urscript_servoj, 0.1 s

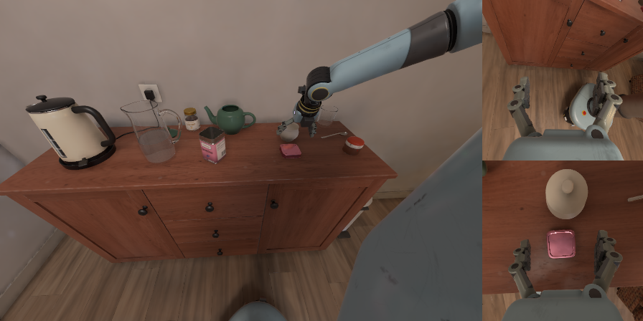R joints -34 80 101 43 -49 -102, 340 -617 884, 28 -31 -91, -73 -68 1, 104. L joints 10 31 62 90 -75 106, 461 335 818, 33 -76 -56, -76 -57 33, 104. Torso joints 534. Camera 128 -63 1221, 50 -56 -66, -75 -67 0
servoj([-0.5973, 1.3904, 1.7707, 0.7578, -0.8571, -1.7865]) # right
rq_move(0) # right
servoj([0.1731, 0.5449, 1.0853, 1.5709, -1.3054, 1.8478]) # left
rq_move(0) # left
set_torso([0.534])

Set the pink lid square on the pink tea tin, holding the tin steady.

servoj([-0.6317, 1.4088, 1.7829, 0.8038, -0.8260, -1.8070]) # right
